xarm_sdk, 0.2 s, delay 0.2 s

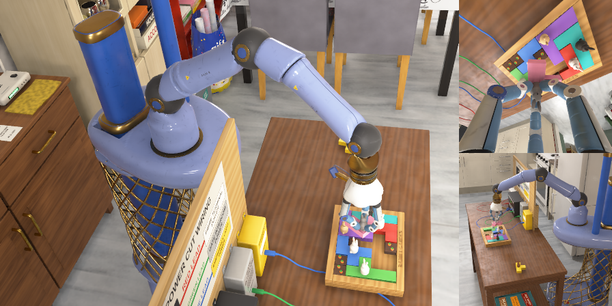R 656 32 140, 10 -6 -99, 67 74 2, 13, tips 0 -13 145, 13 8 145, -13 8 145. Base. Camera 978 -703 1122, -52 52 -68, 77 63 -11
arm.set_servo_cartesian([656.4, 32.4, 140.1, 178.9, 6.4, 138.0])
arm.set_gripper_position(79)
arm.move_thumb(0.0, -13.4, 144.8)
arm.move_index(13.5, 8.0, 145.2)
arm.move_middle(-12.7, 7.6, 144.7)
base.move(0.0, 0.0, 0.0)

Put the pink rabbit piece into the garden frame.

arm.set_servo_cartesian([713.0, 30.0, 137.2, 178.3, 6.0, 163.3])
arm.set_gripper_position(160)
arm.move_thumb(0.0, 14.2, 125.8)
arm.move_index(-21.5, -12.9, 113.8)
arm.move_middle(20.7, -11.7, 115.7)
base.move(0.0, -0.1, 0.0)
